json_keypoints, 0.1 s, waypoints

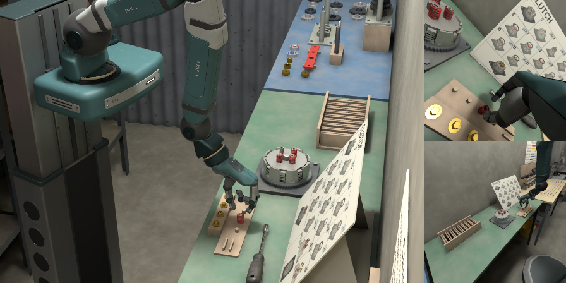R 450 69 53, 2 -8 -100, 96 26 0, 14, tips 15 26 124, 15 67 125, 7 43 74. Base. Camera 1182 -1097 1041, -50 71 -50, 83 56 -2
{"arm": {"points": [447.3, 79.2, 172.2, 433.7, 64.5, 52.7, 466.8, 73.5, 52.7], "thumb": [15.2, 26.1, 124.5], "index": [14.9, 67.3, 125.3], "middle": [6.7, 43.4, 74.1]}, "base": [0.0, 0.0, 0.000]}

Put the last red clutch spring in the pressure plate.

{"arm": {"points": [446.9, 79.1, 169.2, 433.3, 64.3, 49.6, 466.4, 73.3, 49.7], "thumb": [15.3, 26.4, 124.6], "index": [14.9, 67.1, 125.9], "middle": [6.6, 43.5, 74.2]}, "base": [0.0, 0.0, 0.001]}
